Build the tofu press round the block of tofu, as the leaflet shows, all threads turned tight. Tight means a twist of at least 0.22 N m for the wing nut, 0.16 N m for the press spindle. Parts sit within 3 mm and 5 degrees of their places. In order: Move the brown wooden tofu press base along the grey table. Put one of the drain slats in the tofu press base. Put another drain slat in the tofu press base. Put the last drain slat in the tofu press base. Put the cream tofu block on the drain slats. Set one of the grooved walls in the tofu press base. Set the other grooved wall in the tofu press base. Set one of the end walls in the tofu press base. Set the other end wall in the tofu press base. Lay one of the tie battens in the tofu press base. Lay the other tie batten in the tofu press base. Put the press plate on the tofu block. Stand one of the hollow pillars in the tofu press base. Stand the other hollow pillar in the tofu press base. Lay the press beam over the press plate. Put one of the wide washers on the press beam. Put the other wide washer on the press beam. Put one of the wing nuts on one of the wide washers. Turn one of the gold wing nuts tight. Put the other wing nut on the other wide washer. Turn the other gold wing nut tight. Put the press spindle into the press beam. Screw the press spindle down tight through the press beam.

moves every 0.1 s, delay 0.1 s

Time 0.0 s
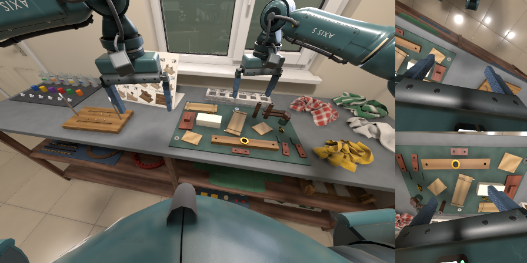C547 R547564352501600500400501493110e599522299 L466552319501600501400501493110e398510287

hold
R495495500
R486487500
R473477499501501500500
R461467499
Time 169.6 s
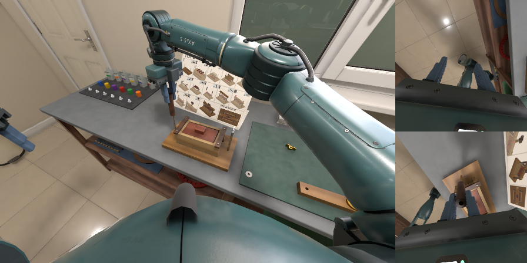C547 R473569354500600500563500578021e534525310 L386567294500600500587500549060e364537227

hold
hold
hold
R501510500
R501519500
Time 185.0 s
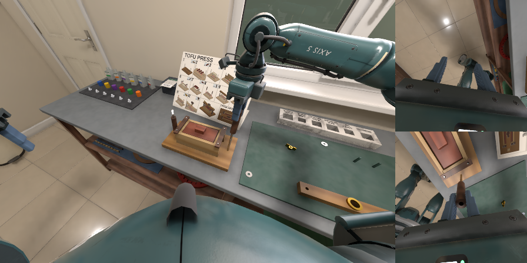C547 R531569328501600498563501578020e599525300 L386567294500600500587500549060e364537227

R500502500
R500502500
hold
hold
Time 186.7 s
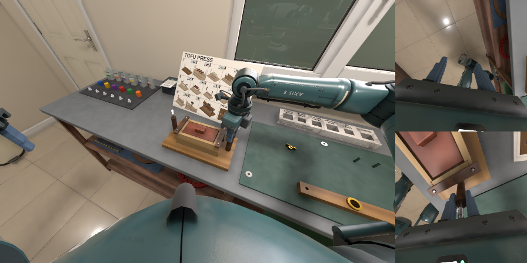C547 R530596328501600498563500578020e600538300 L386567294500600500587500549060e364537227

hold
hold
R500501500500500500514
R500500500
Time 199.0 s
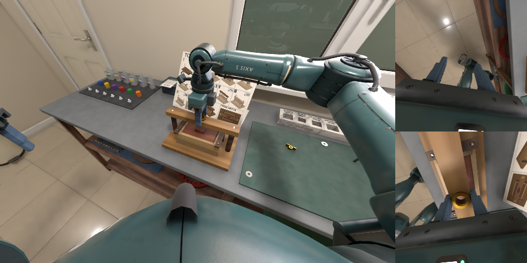C547 R502585341500600499541501591040e572531312 L386567294500600500587500549060e364537227

R500505500
R500505501
R500506501
R500499500
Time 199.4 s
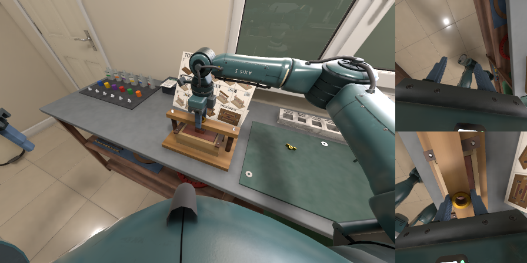C547 R502587341500600499541501591040e572533312 L386567294500600500587500549060e364537227

hold
hold
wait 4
R500501501500500500500
R501504501
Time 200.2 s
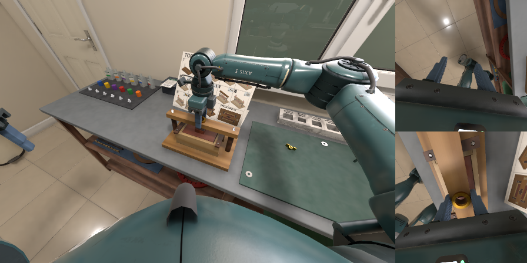C547 R502587341500600499541501591040e572533312 L386567294500600500587500549060e364537227

R501506501500501500500
R501506501
R501504501
R500500500500500500500
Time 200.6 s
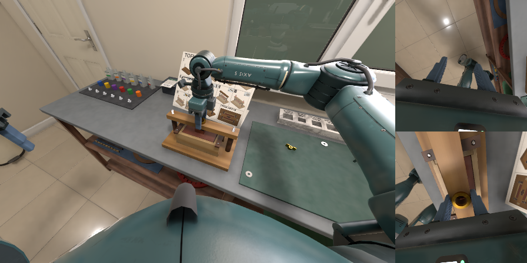C547 R502588341500600499541501591040e572534312 L386567295500600500587500549060e364537227

R500500501
hold
hold
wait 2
R501500501500501500513
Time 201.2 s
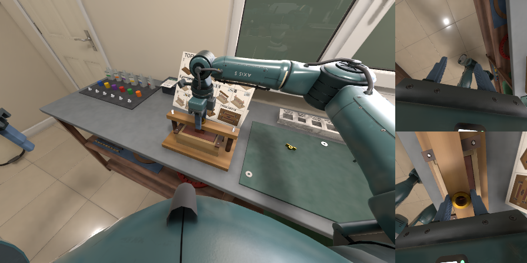C547 R502588341500600499541501591040e572533312 L386567294500600500587500549060e364537227

hold
hold
hold
hold
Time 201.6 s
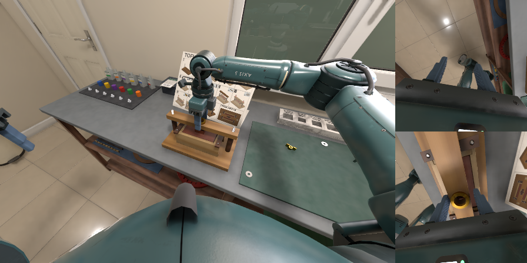C547 R503588341500600499541501591053e572533312 L386567294500600500587500549060e364537227

hold
R500489500
R501479500
R506477499500502500500
R515480499500505500484
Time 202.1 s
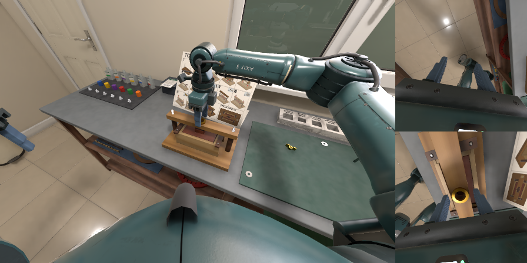C547 R503583341500600499542501591053e572531312 L386567294500600500587500549060e364537227

R529488500500509500500
R542497499500513499500
R554501499500517499500
R561503499500520500500
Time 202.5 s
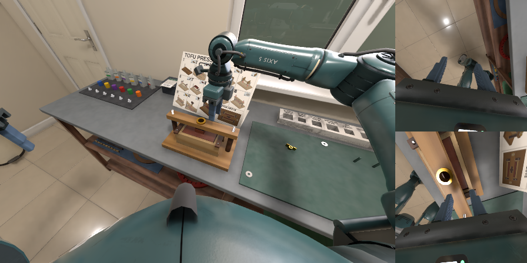C547 R518578341500600499556500583037e583529309 L386567294500600500587500549060e364537227

R564504499500521500500
R563505499500520500500
R562509499500520499500
R561513498500520499500e535505468
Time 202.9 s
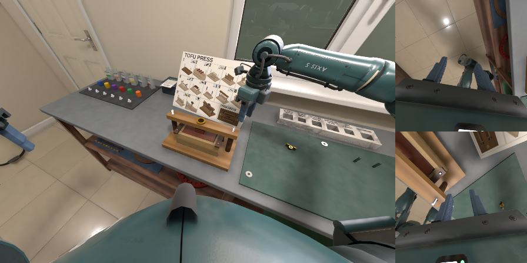C547 R546580340500600500579500561037e604531297 L386567294500600500587500549060e364537227

R561515498500520500500e532504466
R560515499500519500500
R561515500500519499500
R561516499500519499500
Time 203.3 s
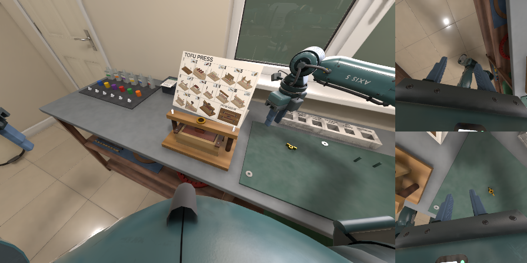C547 R573586340500600500594500534037e618533282 L386566294500600500587500549060e364536227

R562516498500520500500
R561515499500520500500
R560515499500520500500
R560515499500519499500
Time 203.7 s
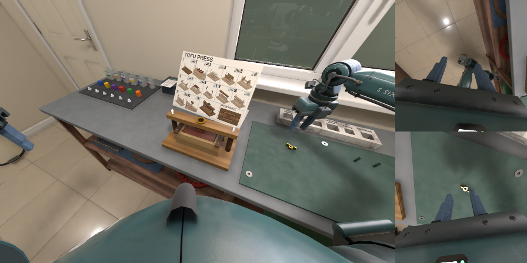C547 R601594339500600500600500504037e626537269 L386566294500600500587500549060e364536227

R561515499500519499500
R561515499501520500500e504501492
R555514499501518500500e502499496
R549513499500516499500
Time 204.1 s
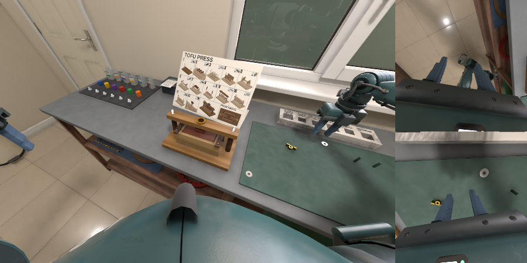C547 R628601338500600500597500474037e628539263 L386566294500600500587500549060e364537227

R536510500500512499500
R522506501501507500500
R511502500
R503500500500501499500
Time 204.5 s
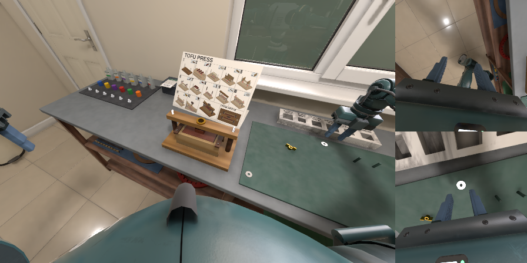C547 R642605338500600501591500459037e628539264 L386567294500600500587500549060e364537227

hold
hold
R499508501
R499516503
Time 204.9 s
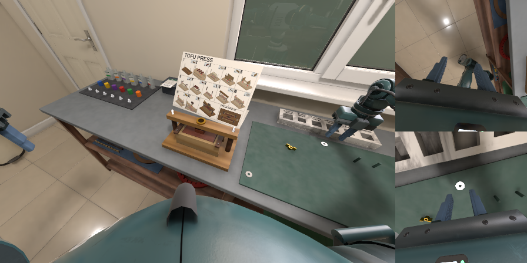C547 R642606338501600500591500459037e628540265 L386567294500600500587500549060e364537227

R499521503
R499521502
R499519501
R500515500
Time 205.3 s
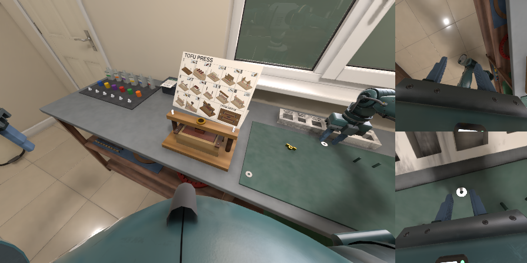C547 R641615339500600500591500459037e627542267 L386567294500600500587500549060e364537227

R501509500
hold
hold
hold
hold
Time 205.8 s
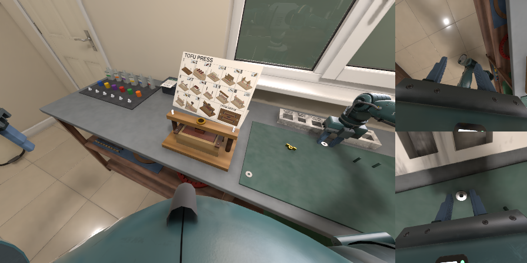C547 R642617339501600500591500459037e626543267 L386567294500600500587500549060e364537227

R499501500
R499502500
R500502500
R500500500
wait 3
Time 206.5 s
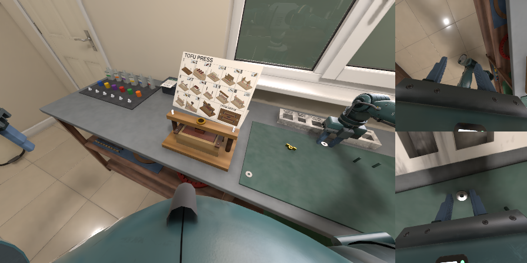C547 R641618339501600500591500459036e626543267 L386567294500600500587500549060e364537227

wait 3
R500500500500500501464
hold
R500500500
hold
hold
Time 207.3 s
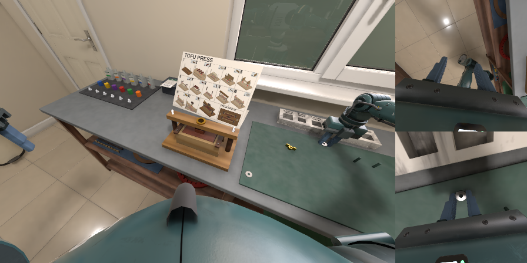C547 R641618339500600500591500459022e626543268 L386567294500600500587500549060e364537227

hold
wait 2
R496491500500499500500
R490482501500498500500
R477480502500496500500
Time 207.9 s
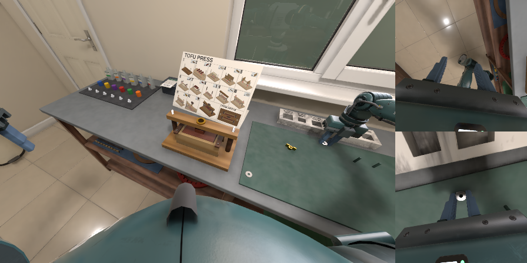C547 R640615339500600500592500460021e627542267 L386567294500600500587500549060e363537227

R462483503500493500500
R449483504499490500500
R441482504499489500500
R437482505500489500500
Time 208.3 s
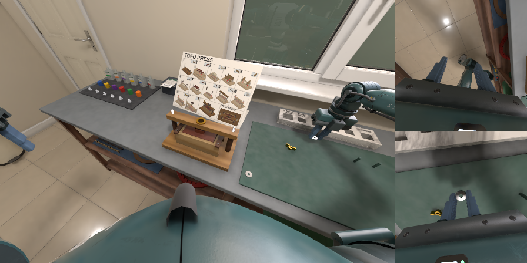C547 R622607341500600500596500471021e627540266 L386567294500600500587500549060e363537227

R438483505500489500500
R438483506500489501500e490495521
R438483506499489501500e488493524
R438483505499489500500
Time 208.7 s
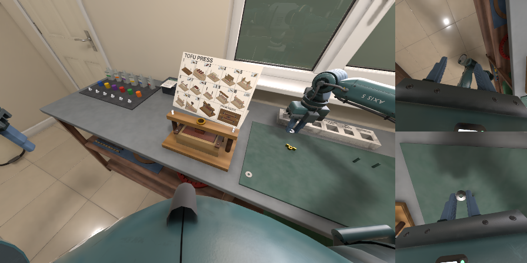C547 R590598344500600500599500490021e623538275 L386567295500600500587500549060e363537227

R439483504500489500500
R437483505500489501500
R438484505500489501500
R437483505500488500500
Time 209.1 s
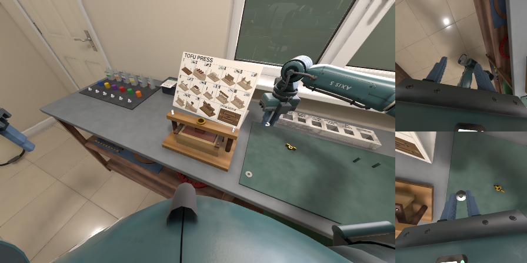C547 R566591345500600500600500505021e616537285 L386567294500600500587500549060e363537227

R438483505500488500500e466490531
R438484505500489501500
R437484506500489501500
R437484505500489500500
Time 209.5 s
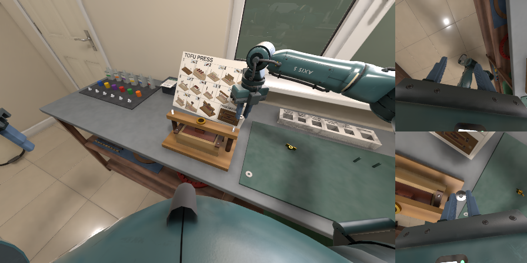C547 R538584348500600500597500522021e601533299 L386567294500600500587500549060e364537227

R438485505500489500500
R437486505500489501500
R437488505500489501500
R437491505501488500500
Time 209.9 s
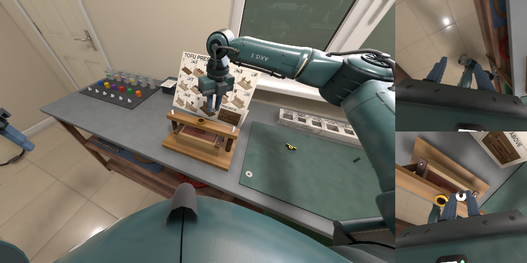C547 R510577350500600499592500539021e578530310 L386567294500600500587500549060e364537227

R437494505501488500500
R439495505500489501500
R447497505500491501500
R461502504501493501500
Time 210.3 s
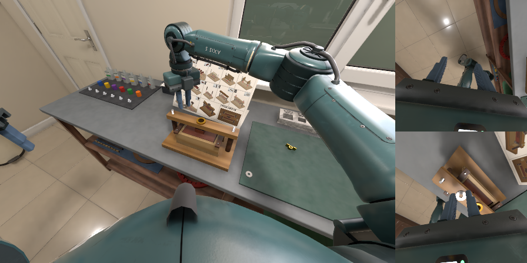C547 R483575352500600499584501554021e550528313 L386567294500600500587500549060e364537227

R476505502501495500500
R489504502
R497502501
hold
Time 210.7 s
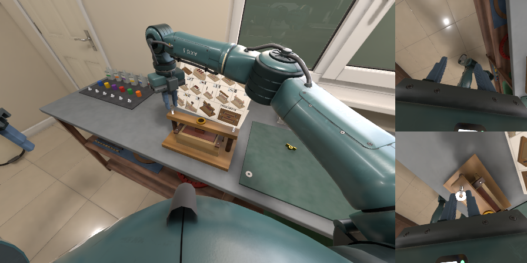C547 R474576353500600499581500559021e536528311 L386567294500600500587500549060e364537227

hold
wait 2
R500501501
R500503502
R500505501501500500500
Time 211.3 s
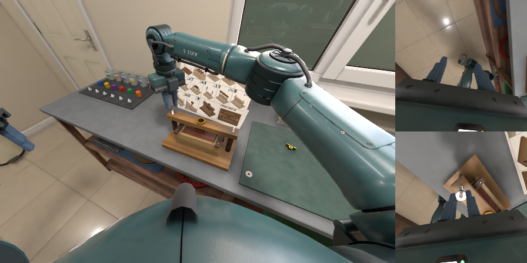C547 R474576353500600500581500559021e536528311 L386567294500600500587500549060e364537227

R500505501
R501505501
R500505501
R500506501
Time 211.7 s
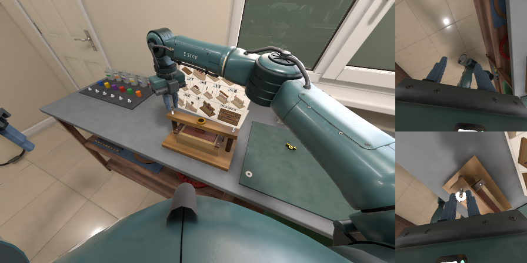C547 R474578354500600500581500559021e536529311 L386567294500600500587500549060e364537227

R500506500
R500506500
R500500500
hold
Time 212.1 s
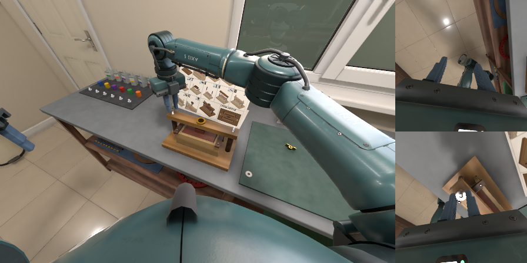C547 R474579354500600501581500559021e536530312 L386567295500600501587500549060e363537227

hold
hold
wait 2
R500494499
R500489499
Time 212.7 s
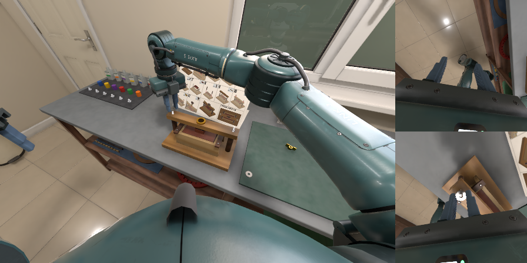C547 R474579354500600500581500559021e536529311 L386567294500600500587500549060e364537227

R500492500
hold
hold
hold
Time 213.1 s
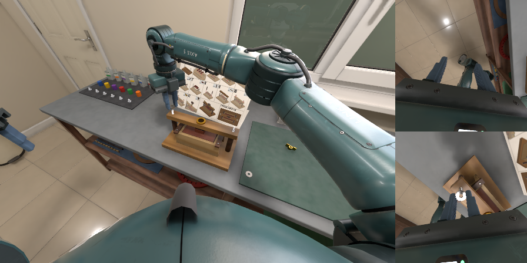C547 R474576354500600500581500559021e536528311 L386567294500600500587500549060e364537227

R500502500
R500504500
R500505500
R500505500
R500506500
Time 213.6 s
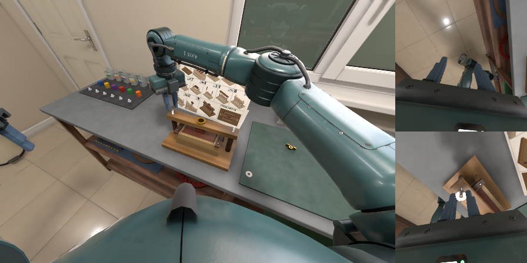C547 R474578354500600500581500559021e536529311 L386567294500600500587500549060e364537227

R500506500
R500505500
R500505500
R500506500
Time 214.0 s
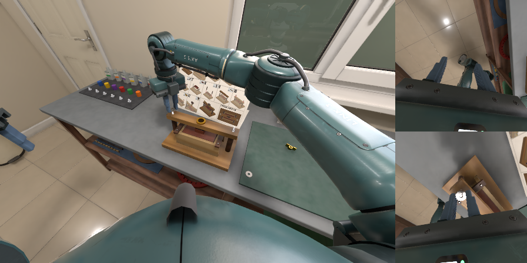C547 R474580354500600500581500559021e536530311 L386567294500600500587500549060e364537227

R500506500
R501505500
R501504500
R500504500
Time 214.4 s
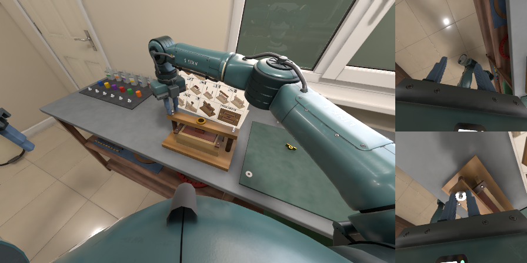C547 R474583354500600500581500559021e537532312 L386567294500600500587500549060e364537227

R500504500500500499500
R500504500
R500503500
hold
